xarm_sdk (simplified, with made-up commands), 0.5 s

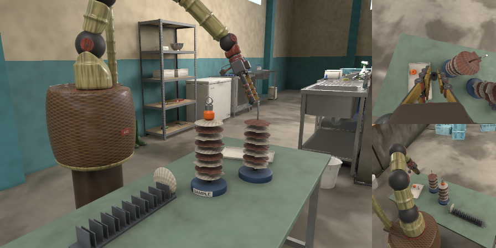R 674 336 314, 44 -3 -90, 9 -99 8, 19. Base. Camera 986 -879 490, -46 85 -24, 88 47 -2
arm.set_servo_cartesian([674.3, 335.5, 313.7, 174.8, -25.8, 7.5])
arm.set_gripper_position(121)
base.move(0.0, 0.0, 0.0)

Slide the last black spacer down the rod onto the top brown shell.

arm.set_servo_cartesian([692.9, 295.4, 350.7, 172.1, -34.1, -12.4])
arm.set_gripper_position(60)
